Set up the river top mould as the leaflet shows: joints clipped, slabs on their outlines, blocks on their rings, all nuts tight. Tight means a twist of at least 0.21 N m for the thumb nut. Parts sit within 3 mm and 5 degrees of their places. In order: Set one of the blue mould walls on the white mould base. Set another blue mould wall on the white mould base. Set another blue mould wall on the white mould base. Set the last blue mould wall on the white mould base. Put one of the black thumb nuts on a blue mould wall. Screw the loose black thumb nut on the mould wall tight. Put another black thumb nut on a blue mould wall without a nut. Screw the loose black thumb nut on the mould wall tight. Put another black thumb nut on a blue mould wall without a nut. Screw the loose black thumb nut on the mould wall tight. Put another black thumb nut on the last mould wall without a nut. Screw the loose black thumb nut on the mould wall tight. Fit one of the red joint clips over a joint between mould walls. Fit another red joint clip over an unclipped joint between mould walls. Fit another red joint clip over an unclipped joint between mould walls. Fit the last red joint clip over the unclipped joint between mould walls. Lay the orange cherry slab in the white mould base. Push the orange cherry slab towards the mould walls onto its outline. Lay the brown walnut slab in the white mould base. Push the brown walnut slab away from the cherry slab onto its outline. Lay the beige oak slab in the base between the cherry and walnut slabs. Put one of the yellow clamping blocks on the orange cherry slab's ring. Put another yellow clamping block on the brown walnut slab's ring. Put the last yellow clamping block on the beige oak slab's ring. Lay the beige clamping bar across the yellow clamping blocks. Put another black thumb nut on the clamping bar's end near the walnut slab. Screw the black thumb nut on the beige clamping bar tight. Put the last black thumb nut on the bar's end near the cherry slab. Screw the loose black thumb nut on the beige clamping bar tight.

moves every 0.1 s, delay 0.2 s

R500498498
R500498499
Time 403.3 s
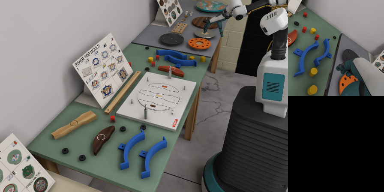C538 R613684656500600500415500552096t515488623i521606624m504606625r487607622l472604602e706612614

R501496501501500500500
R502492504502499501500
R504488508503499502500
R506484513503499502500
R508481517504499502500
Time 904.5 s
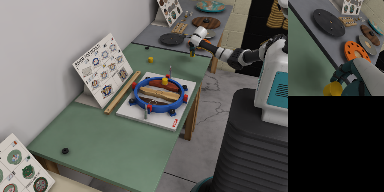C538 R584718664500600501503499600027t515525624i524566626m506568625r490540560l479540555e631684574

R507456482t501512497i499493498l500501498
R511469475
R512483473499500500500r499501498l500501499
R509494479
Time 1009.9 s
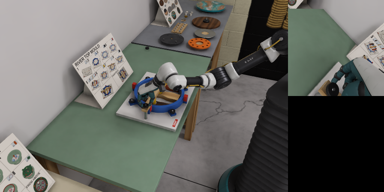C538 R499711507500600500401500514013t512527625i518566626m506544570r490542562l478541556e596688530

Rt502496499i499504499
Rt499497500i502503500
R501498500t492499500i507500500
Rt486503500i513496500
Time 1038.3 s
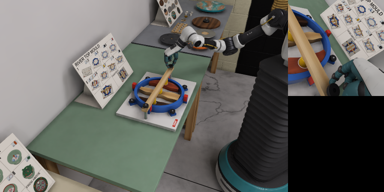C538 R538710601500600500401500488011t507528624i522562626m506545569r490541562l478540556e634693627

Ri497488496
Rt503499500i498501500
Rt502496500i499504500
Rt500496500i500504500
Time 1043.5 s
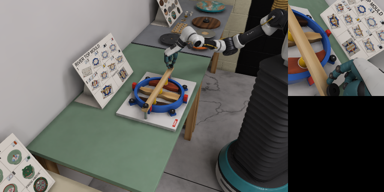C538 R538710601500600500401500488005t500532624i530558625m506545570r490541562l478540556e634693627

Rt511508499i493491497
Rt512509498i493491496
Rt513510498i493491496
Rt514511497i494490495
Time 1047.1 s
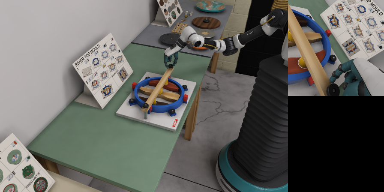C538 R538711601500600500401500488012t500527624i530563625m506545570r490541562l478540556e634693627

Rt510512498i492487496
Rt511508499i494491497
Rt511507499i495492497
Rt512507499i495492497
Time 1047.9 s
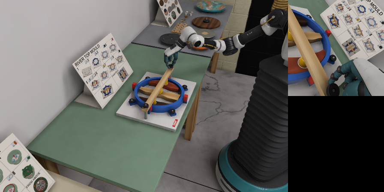C538 R538711601500600500401500488008t504529624i525560625m506545570r490541562l478540556e634693627

Ri495489496
Rt509514496
Rt503500499i497502500
Rt502497499i499505500
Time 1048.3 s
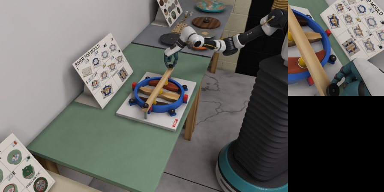C538 R538711602500600500401500488013t512525625i517563625m506545570r490541562l478540556e634693627

Rt501497500i501505500
Rt495498500i505503500
Rt489502500i511498500
Rt485506500i514494500
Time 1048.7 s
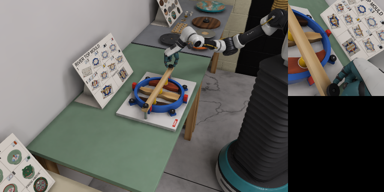C538 R538711601500600500401500488019t514522624i517568625m506545570r490541562l478540556e634693627

Rt487508500i512492500
Rt495509500i504492499
Rt505511499i497489498
Rt510513499i493487497
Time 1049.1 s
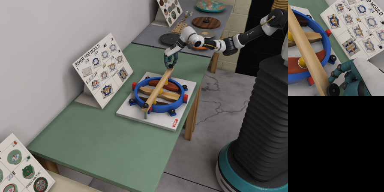C538 R538711601500600500401500488010t498528624i532562626m506545570r490541562l478540556e634693627

Rt512508500i494490498
Ri494491497
Rt511508499i494492496
Rt511508498i493492496
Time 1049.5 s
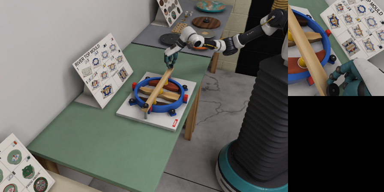C538 R538711601500600500401500488004t501532624i529557626m506545570r490541562l478540556e634693627

Rt513509497
Rt513510497i493491496
Rt513511497i493490496
Rt513512497
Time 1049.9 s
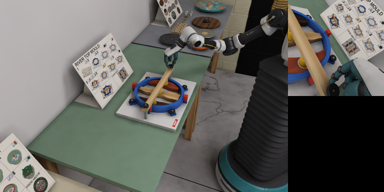C538 R538711601500600500401500488009t504528624i524561626m506545570r490541562l478540556e634693627

Ri497488496
Rt505501499i497501499
Rt503498499i498503499
Rt502497499i499505499
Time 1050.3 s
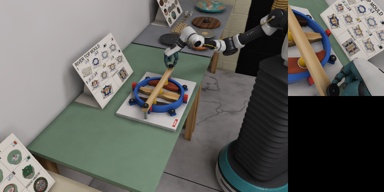C538 R538711601500600500401500488014t513525625i516563626m506545570r490541562l478540556e634693627

Rt498498500i503503500
Rt491500500i509500500
Rt486505500i514496500
Rt485508500i513493500
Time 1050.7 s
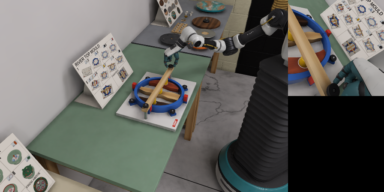C538 R538711601500600500401500488019t513522624i517568625m506545570r490541562l478540556e634693627

Rt492509500i507492500
Rt501510500i499490499
Rt508512499i494488497
Rt510512499i493488497
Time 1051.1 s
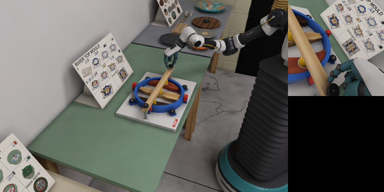C538 R538711601500600500401500488007t498530624i531560625m506545570r490541562l478540556e634693627

Rt511508499i494491497
Rt511508499
Rt512508498i494491496
Rt513508498i494491496
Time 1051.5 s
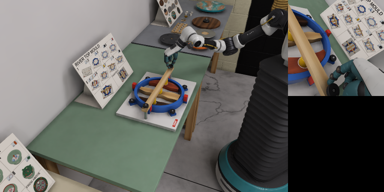C538 R538711601500600500401500488005t501531624i528558626m506545570r490541562l478540556e634693627

Rt513509498i493491496
Rt513511497i493491496
Rt513512497i494490496
Rt512513496i495489496
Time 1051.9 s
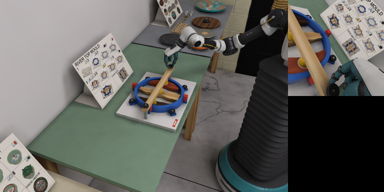C538 R538711601500600500401500488011t505527624i523561626m506545570r490541562l478540556e634693627

hold
Rt504500500i498502500
Rt502497500i500504500
Rt500497500i502504500
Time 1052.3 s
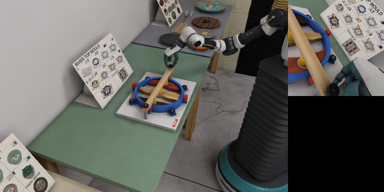C538 R538711602500600500401500488015t514525624i515564625m506545570r490541562l478540556e634693627

Rt494499500i506502500
Rt488503500i512498500
Rt485507500i514493500
Rt489509499i510492499
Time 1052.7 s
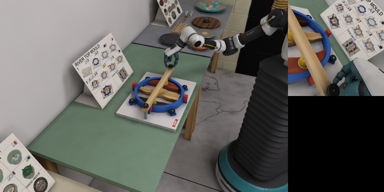C538 R538711601500600500401500488019t511522625i519568626m506545570r490541562l478540556e634693627

Rt497509499i502491499
Rt506511499i496489498
Rt510512499i493487497
Rt512509500i494490497
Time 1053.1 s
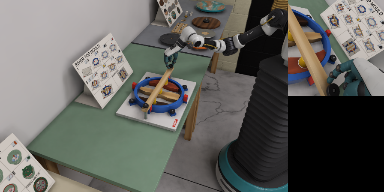C538 R538711601500600500401500488006t498531624i531559625m506545570r490541562l478540556e634693627

Ri494491496
Rt512509499i493491496
Rt513509498i493491496
Rt513509497i492490496
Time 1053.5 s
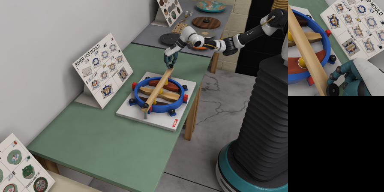C538 R538711601500600500401500488006t501530625i529559626m506545570r490541562l478540556e634693627

Rt513510497i493490496
Rt512512496i494489495
Rt511513496i496488495
Rt509514496
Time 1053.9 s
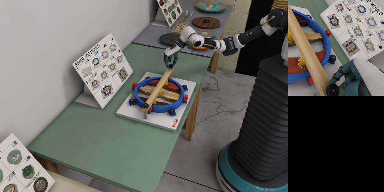C538 R538711601500600500401500488012t509526625i521563626m506545570r490541562l478540556e634693627

Rt502500500i497501500
Rt501497500i499504500
Rt500496500i499504500
Rt497498500i504502500
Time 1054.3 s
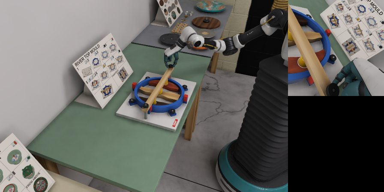C538 R538711602500600500401500488016t514524624i515566626m506545570r490541562l478540556e634693627

Rt490501500i510499500
Rt485505500i514495500
Rt486508500i513493500
Rt494509499i506492499
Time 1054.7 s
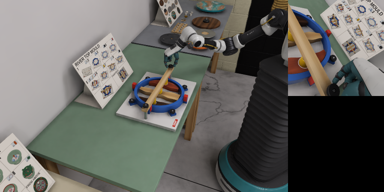C538 R538711601500600500401500488018t508523624i523567626m506545570r490541562l478540556e634693627

Rt503511499i498490498
Rt509513499i493488497
Rt511508500
Rt511507499i494491497
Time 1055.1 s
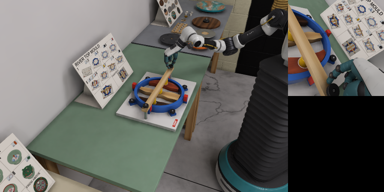C538 R538711601500600500401500488003t500532624i530557625m506545570r490541562l478540556e634693627

Rt511507499i494492497
Rt511508498i493492496
Rt512509498
Rt512510497i494491496
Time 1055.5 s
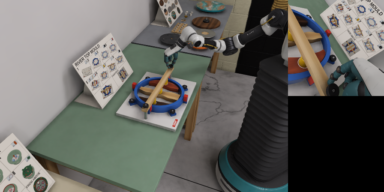C538 R538711601500600500401500488007t503530624i527559626m506545570r490541562l478540556e634693627

Rt512511497i494490496
Rt511512496i494490496
Rt510513496
Rt504500500i496501500
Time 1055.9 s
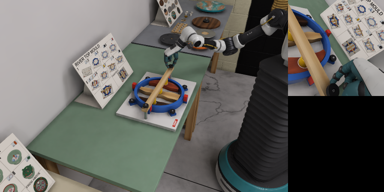C538 R538711601500600500401500488012t511526624i519563626m506545570r490541562l478540556e634693627

Rt502498500i498503500
Rt502496500i499505500
Rt499497500i502504500
Rt493499500i508501500
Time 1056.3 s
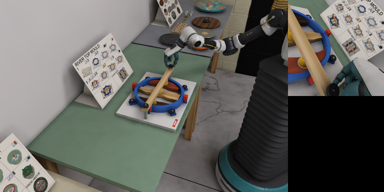C538 R538711601500600500401500488017t514524624i515566625m506545570r490541562l478540556e634693627

Rt487504500i513496500
Rt485508500i514493500
Rt491509499i509492499
Rt499510500i501491499
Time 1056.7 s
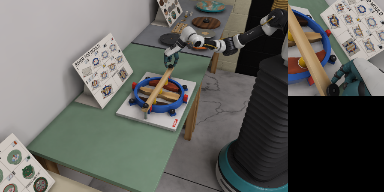C538 R538711601500600500401500488016t505524625i526566626m506545570r490541562l478540556e634693627

Rt507512499i494488497
Rt510512499i492488497
Rt511508499i494491497
Rt511507499i495492497
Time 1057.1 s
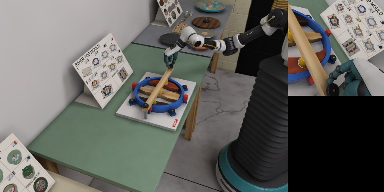C538 R538711601500600500401500488003t500533624i529557625m506545570r490541562l478540556e634693627

Rt512507498i495492496
Rt512508498i494492496
Rt512509498i493491496
Rt513510497i493491496
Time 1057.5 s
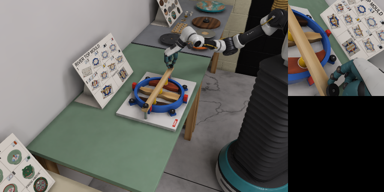C538 R538711601500600500401500488007t503530624i527559625m506545570r490541562l478540556e634693627

Rt512511497i493490496
Rt511513496
Rt510514496
Rt503500499i498502500
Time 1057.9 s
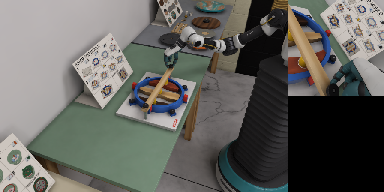C538 R538711601500600500401500488013t511526624i518563625m506545570r490541562l478540556e634693627

Rt502497500i499505500
Rt500497500i500505500
Rt496498500i505503500
Rt489502500i511498500
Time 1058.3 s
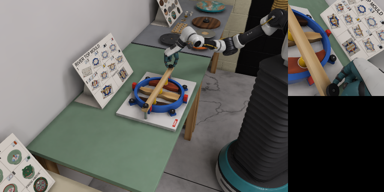C538 R538711601500600500401500488018t514523624i516567625m506545570r490541562l478540556e634693627

Rt485506500i514494500
Rt487508500i512492500
Rt495509499i504492499
Rt505511499i497489498
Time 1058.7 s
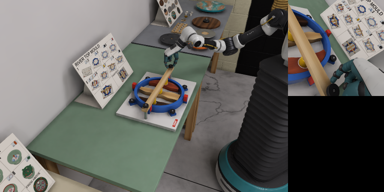C538 R538711601500600500401500488014t502526624i529564626m506545570r490541562l478540556e634693627

Rt510513499i493487497
Rt512508500i494491497
Ri494491497
Rt511508499i494492496
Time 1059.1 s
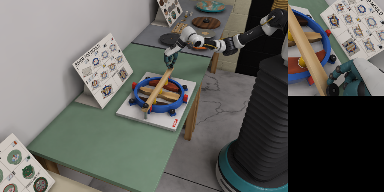C538 R538711601500600500401500488003t500532624i530557625m506545570r490541562l478540556e634693627

Rt511508498i493492496
Rt513508498i493491496
Rt513509497i493491496
Rt513511497i494490496
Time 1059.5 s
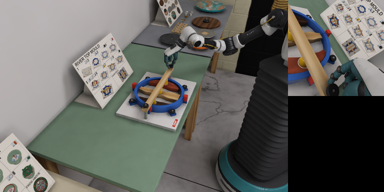C538 R538711601500600500401500488008t503530624i526560625m506545570r490541562l478540556e634693627

Rt513512496i495489496
Rt511514496i496488496
Rt505501500i496501500
Rt503498500i499503500
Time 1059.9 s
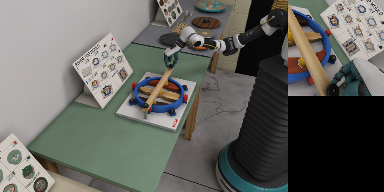C538 R538711601500600500401500488013t511525624i518563626m506545570r490541562l478540556e634693627

Rt502497500i500505500
Rt498498499i503503499
Rt491500500i508500500
Rt485505500i513496500
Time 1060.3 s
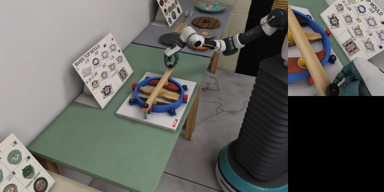C538 R538711601500600500401500488019t515522624i516568625m506545570r490541562l478540556e634693627

Rt486508500i514493500
Rt492509500i508492500
Rt501510500i500490499
Rt508512499i493488497
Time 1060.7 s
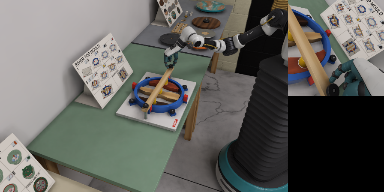C538 R538711601500600500401500488011t499527624i531563625m506545570r490541562l478540556e634693627

Rt510512498i492488496
Rt511508499i494491497
Rt512508499
Ri494491496
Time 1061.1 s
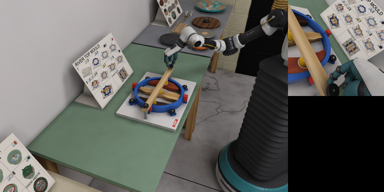C538 R538711601500600500401500488004t500532624i528558626m506545570r490541562l478540556e634693627

Rt512509498i493491496
Rt513510497i493491495
Rt514511497i494490496
Ri494489496
